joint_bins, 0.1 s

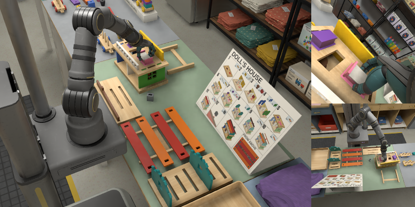R joints -54 31 -9 101 -45 27 80, 447 326 136, -1 1 -100, 100 8 -1, 38, tips 12 13 104, 20 63 105, 5 63 105. Torso joints 579. Base. Camera -86 -856 1103, 32 64 -70, 90 -44 0

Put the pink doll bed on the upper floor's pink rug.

128 128 128 128 128 128 128 126 128 127 128 128 129 128 128 129 128 128 128 128 128
